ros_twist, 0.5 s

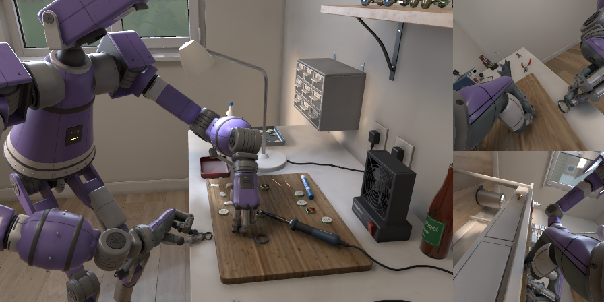R 527 28 770, 65 68 -34, -64 73 22, 0, tips 14 38 123, 19 49 125, 7 44 68, -10 41 60. L 603 87 789, -3 -12 -99, -71 70 -6, 0, tips 12 -39 118, 22 -45 124, 4 -47 122, -10 -42 60. Camera 1049 -498 1316, -58 71 -40, 78 63 -1

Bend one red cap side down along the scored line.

right_twist: {linear: {x: 0.013, y: 0.014, z: -0.005}, angular: {x: 0.00, y: 0.00, z: 0.00}}
right_gripper: {position: 0.000}
right_thumb: {thumb_x: 0.011, thumb_y: 0.072, thumb_z: -0.042}
right_index: {index_x: 0.014, index_y: -0.074, index_z: -0.050}
right_middle: {middle_x: 0.000, middle_y: 0.000, middle_z: -0.004}
right_ring: {ring_x: 0.000, ring_y: 0.002, ring_z: -0.006}
left_twist: {linear: {x: -0.003, y: -0.003, z: -0.007}, angular: {x: 0.00, y: 0.00, z: 0.00}}
left_gripper: {position: 0.000}
left_thumb: {thumb_x: 0.000, thumb_y: 0.000, thumb_z: 0.000}
left_index: {index_x: 0.000, index_y: 0.000, index_z: 0.000}
left_middle: {middle_x: 0.000, middle_y: 0.000, middle_z: 0.000}
left_ring: {ring_x: 0.000, ring_y: 0.000, ring_z: 0.000}
